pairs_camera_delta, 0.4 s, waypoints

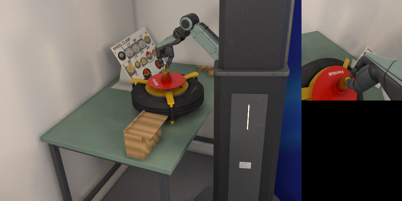R 73 -182 1716, 5 85 53, -85 -24 47, 0, tips 20 43 149, 22 68 150, 8 54 76, -14 52 67. Base. Camera 1647, -8 -88 -47

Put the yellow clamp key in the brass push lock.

position x=-4 y=-46 z=-25 grip=+11 thumb thumb_x=+0 thumb_y=-9 thumb_z=-1 index index_x=-1 index_y=+10 index_z=-1 middle middle_x=+0 middle_y=-1 middle_z=+10 ring ring_x=+0 ring_y=-2 ring_z=+10 | base forward=+0 left=+0 turn_left=+0.0
